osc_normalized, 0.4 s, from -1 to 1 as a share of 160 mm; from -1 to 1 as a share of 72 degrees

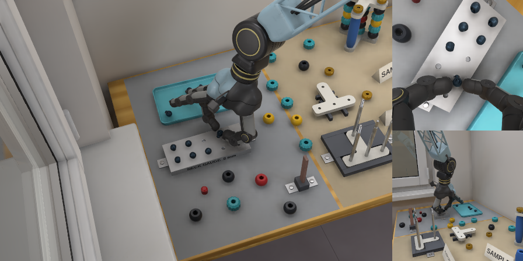R 653 336 806, -4 33 -94, 80 57 17, 14, tips 0 -20 158, 30 124 157, 0 17 160, -30 125 157. Base. Camera -47 462 1715, 62 -6 -78, -19 -98 -8

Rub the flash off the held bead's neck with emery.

[0.003, -0.009, -0.001, 0.100, 0.050, -0.018, 0.81, 0.000, 0.000, 0.000, 0.000, 0.000, 0.000, 0.000, 0.000, 0.000, 0.000, 0.000, 0.000, 0.000, 0.000, 0.000]
